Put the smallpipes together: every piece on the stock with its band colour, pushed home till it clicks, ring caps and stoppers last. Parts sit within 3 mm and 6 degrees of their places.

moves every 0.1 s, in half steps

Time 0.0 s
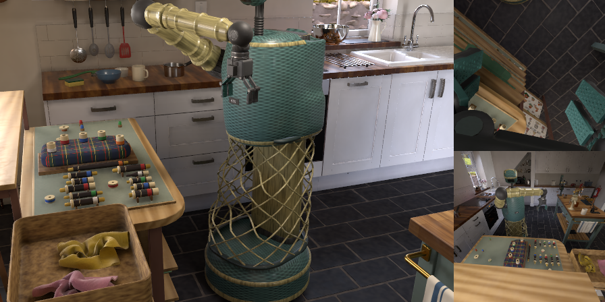C522 R506618674500600500569500427112e416552753

R500500500500500500460
R496500502500504500460
R488502504500510500460
R474502507500522500460
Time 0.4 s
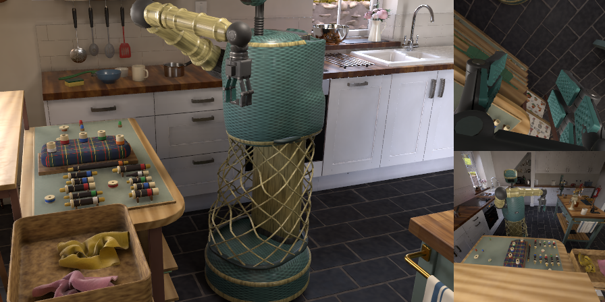C522 R504618675500600500565500424062e415552754

R460502510500536500475
R449504512500544500500
R445504514500548500500
R444504516500550500500
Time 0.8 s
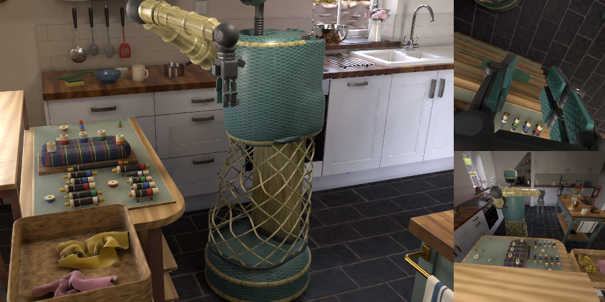C522 R493619677500600500535500406042e410549762

R442504515500550500500
R445504514500548500500
R445506514500550500500
R444506513500550500500
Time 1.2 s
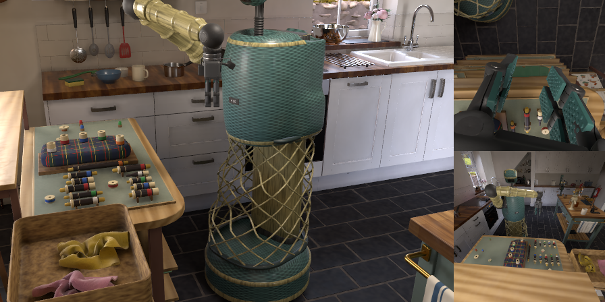C522 R480620680501600500497500400042e405546771

R444504513502548501500
R442504515502550501500
R445504514500550500500
R445504514500548500500
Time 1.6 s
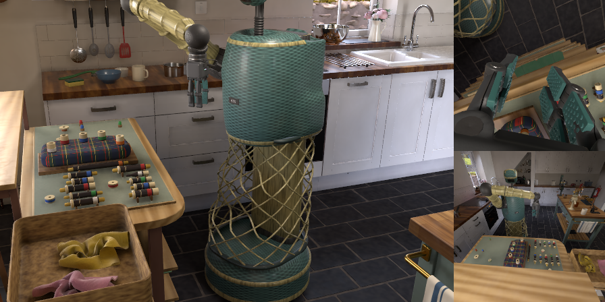C522 R469621683501600500464500407042e401543780

R442504515500550500500e494478542
R445506514499550502500e495478540
R445504514501548503500e493484536
R444504513502548501500e494488534
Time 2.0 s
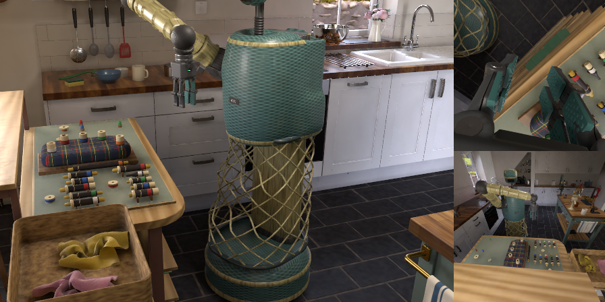C522 R455623687500600500428500430042e399539789

R444506513500550500500e496488536
R445504514500548500500e496486536
R445504514500548500500
R445504514499550502500
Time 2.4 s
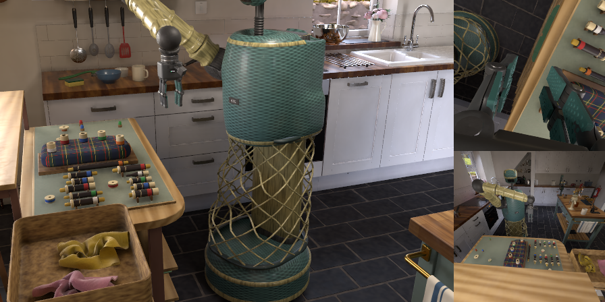C522 R442624690501600499407500462042e398536797

R445504514499550502500
R445504514502548501500
R444504513502548501500
R444506513500550500500
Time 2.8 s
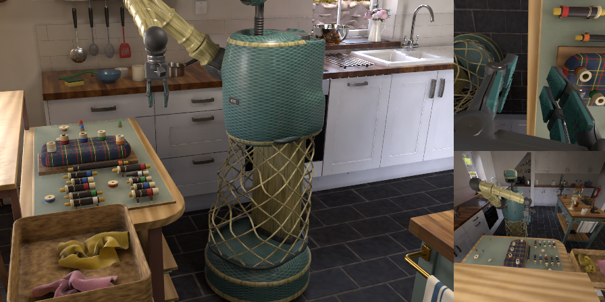C522 R429625693500600500400500500042e397534803

R445506514500550500500
R445504514500548500500
R445504514499548502500
R444506513501550503500
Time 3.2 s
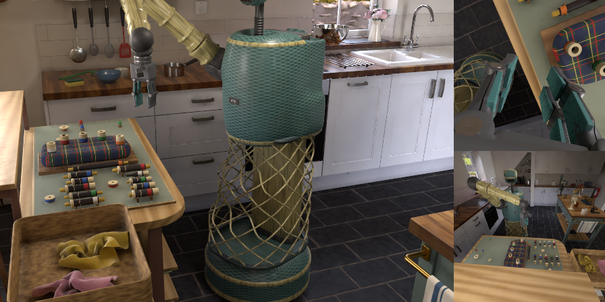C522 R417626696500600499407500537042e397532809

R444504513502550501500
R449504512500546500500
R456504512500538500500
R467502510502528501500
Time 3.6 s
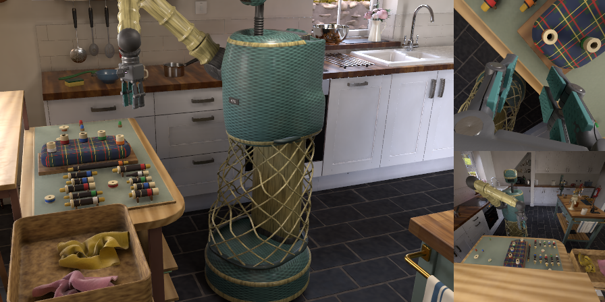C522 R406627699501600500424501565042e398531812

R481500504501518503500
R493500500499508502500
hold
R500500500500500500500
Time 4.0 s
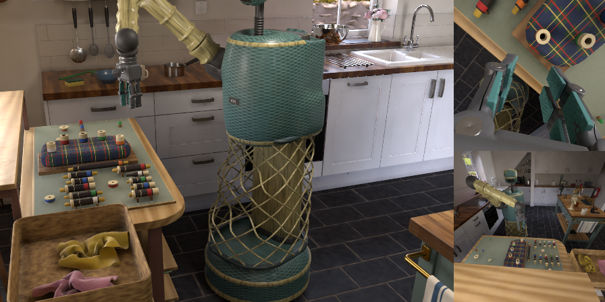C522 R404627700500600499428500569042e398530813

R500500500
hold
B500500503
B500500509
B500500518
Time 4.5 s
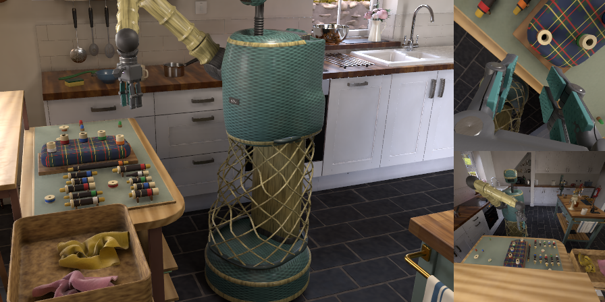C522 R405627698500600499427500569042e398530811

B500500527
R502500497 B500500536
B500500544
R504500498 B500500551
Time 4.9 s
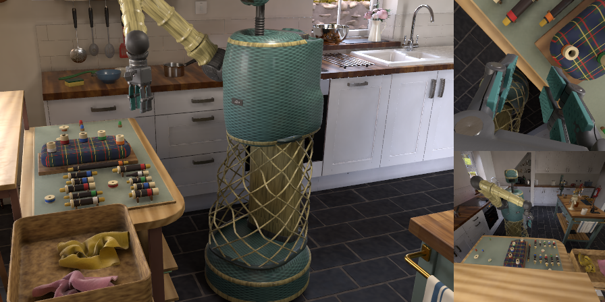C522 R418627684500600500420500561042e398530796

B500500558
B500500564
B500500569
R501500498 B500500573
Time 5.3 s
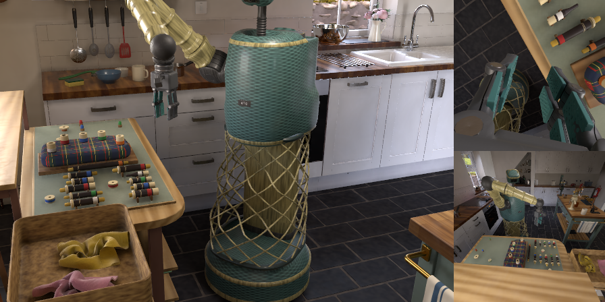C522 R445627662500600500410500544042e404530768

B500500576
R503498499 B500500578
B500500581
B500500580
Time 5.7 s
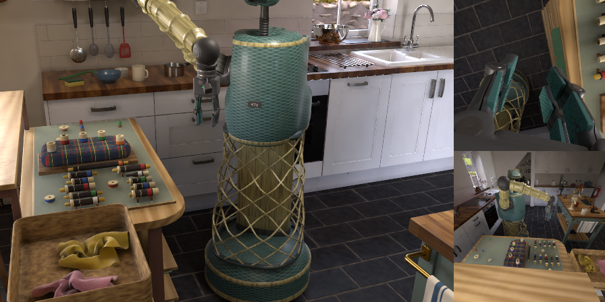C522 R483627643500600500402500521042e418530736

B500500578
B500500577
B500500575
B500500570
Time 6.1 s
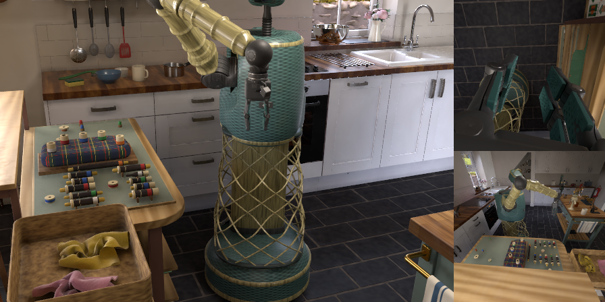C522 R524627634500600500400500497042e439530709

B500500564
R499500502 B500500559
B500500553
B500500546
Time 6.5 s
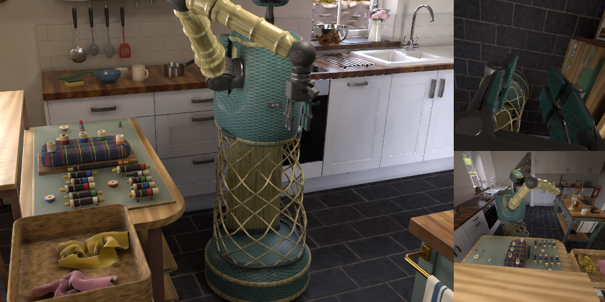C522 R556627634500600500402500479042e459530692

B500500538
R497498501 B500500529
B500500520
R497500501 B500500512
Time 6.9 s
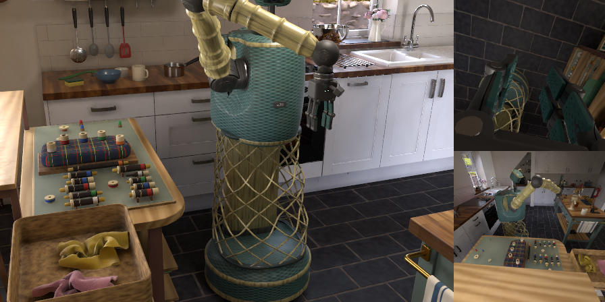C522 R573627636500600500405500470042e470530684

R497500501 B501500504
B506500500
B513500499
B520500499
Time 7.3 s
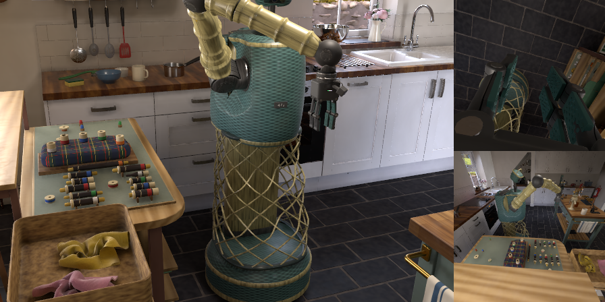C522 R574627634500600500405500469042e472530681

B527500499
B534500499
B541500499
B547500499
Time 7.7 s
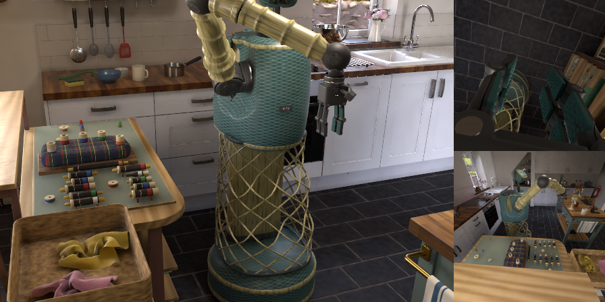C522 R578627620500600500405500469042e475530667

B552500500
B556500500
B561500499
B564500499
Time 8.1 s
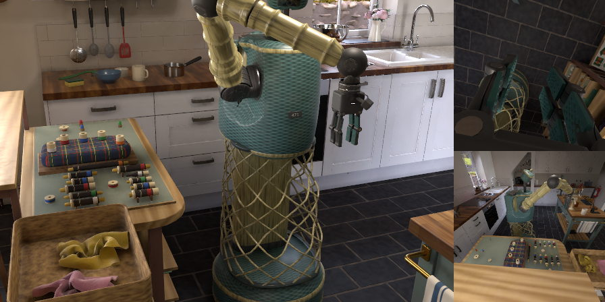C522 R585627596500600500405500469042e482530644

B566500499
B568500499
B568500499
B567500499
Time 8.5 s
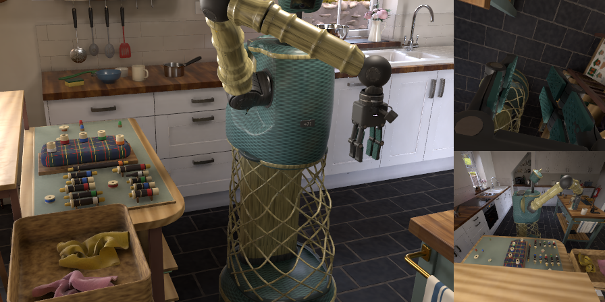C522 R592627567500600500405500470042e490530615

B567500499
B564500499
B562500499
B559500499
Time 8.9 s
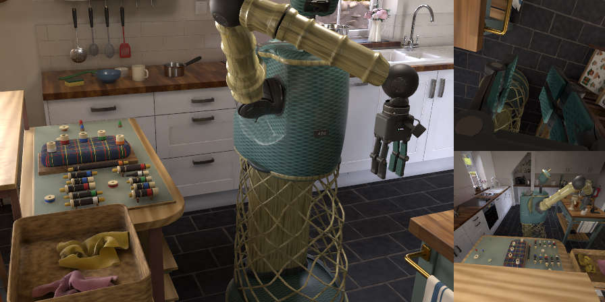C522 R599627539500600500405500470042e497530587

B553500499
B549500499
B542500500
B536500500
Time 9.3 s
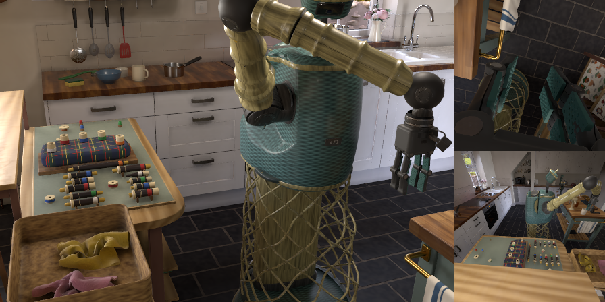C522 R605627517500600500405500470042e503530567

B529500499
B523500499
B516500500
B508500500
